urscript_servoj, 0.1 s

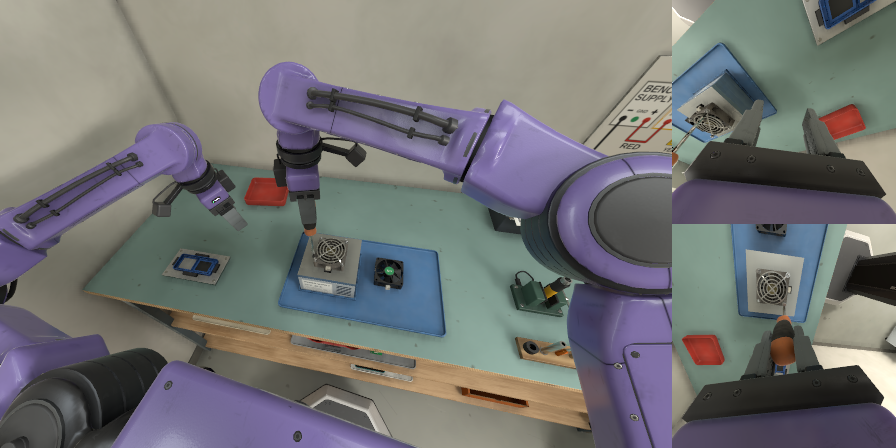R joints 126 -14 76 63 -15 -106 -8, 423 165 299, 0 0 -100, -92 -39 0, 29. L joints 116 90 76 121 -50 -107 31, 430 366 213, 17 -12 -98, 57 82 0, 56. Torso joints 735. Base. Head 16 50. Camera 124 22 647, 62 18 -77, 28 -96 0
servoj([2.1924, -0.2509, 1.3191, 1.0974, -0.2685, -1.8423, -0.1384]) # right
rq_move(178) # right
servoj([2.0198, 1.5750, 1.3236, 2.1122, -0.8664, -1.8608, 0.5340]) # left
rq_move(102) # left
set_torso([0.735])
set_base([0.000, 0.000, 0.0000])
set_head([0.2805, 0.8718])

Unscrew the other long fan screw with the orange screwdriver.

servoj([2.3111, -0.2835, 1.1704, 1.1034, -0.1207, -1.7429, 0.4800]) # right
rq_move(205) # right
servoj([2.0189, 1.5755, 1.3226, 2.1132, -0.8691, -1.8583, 0.5329]) # left
set_base([0.000, 0.000, -0.0002])
